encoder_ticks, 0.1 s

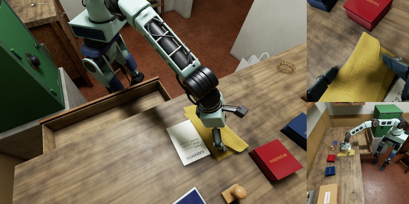R joints 41 79 19 35 3 45 -47, 733 -393 888, 50 4 -87, 7 -100 -1, 133. Torso joints 418. Camera 576 -680 1418, -22 52 -82, 94 33 -4
2518,2942,2265,2451,2085,2562,1513,133,418

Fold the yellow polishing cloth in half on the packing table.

2562,2936,2312,2476,2115,2538,1465,133,418
